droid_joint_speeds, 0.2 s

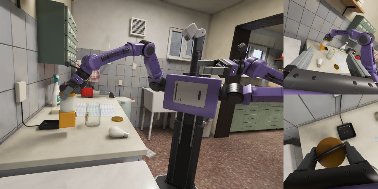R joints 143 2 -30 82 10 -40 -139, 607 -525 209, 35 -44 -83, -78 -62 0, 75. L joints 144 83 68 140 137 24 -11, 379 73 410, 37 -93 -7, -87 -37 32, 94. Torso joints 707. Camera 1074 127 373, -88 -43 -17, -45 89 9

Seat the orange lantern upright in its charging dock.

[-0.24, 0.40, -0.16, -0.55, -0.02, -0.23, 0.09, 0.31, 0.00, 0.00, 0.00, 0.00, 0.00, 0.00, 0.00, 0.00, 0.001]
